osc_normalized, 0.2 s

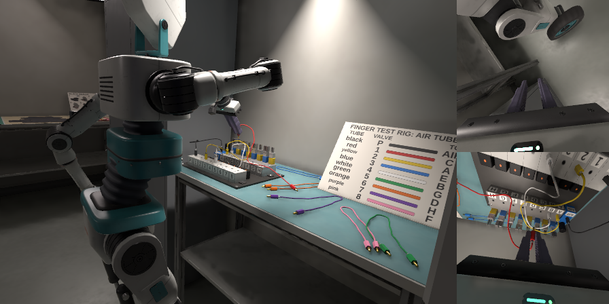R 517 113 1038, 63 17 -76, -23 97 3, 12. L 64 372 513, 49 -19 -85, -77 36 -52, 30. Base. Camera -250 -860 1207, 58 78 -21, 81 -59 5

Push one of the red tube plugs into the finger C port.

[0.037, 0.124, -0.231, -0.022, -0.055, 0.073, 1.00, 0.000, 0.000, 0.000, 0.000, 0.000, 0.000, 0.54, 0.000, 0.000, 0.000]
